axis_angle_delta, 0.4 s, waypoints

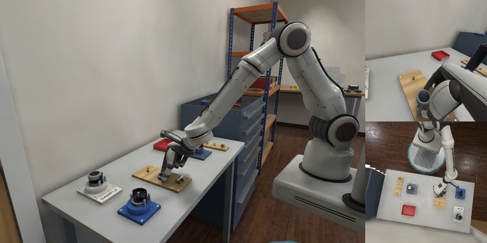R 580 359 814, 26 32 -91, 77 -64 0, 27, tips 21 31 177, 21 98 178, 9 62 104, -14 57 93, -30 56 84. Base. Camera -38 898 1282, 66 -70 -28, -73 -68 -1

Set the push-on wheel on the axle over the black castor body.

position: 0.0 0.0 0.5; gripper: 1.1; thumb: 0.2 2.1 -0.4; index: 0.3 -2.1 -0.5; middle: 0.0 0.0 -0.8; ring: 0.0 0.0 -0.7; little: 0.1 0.1 -0.6
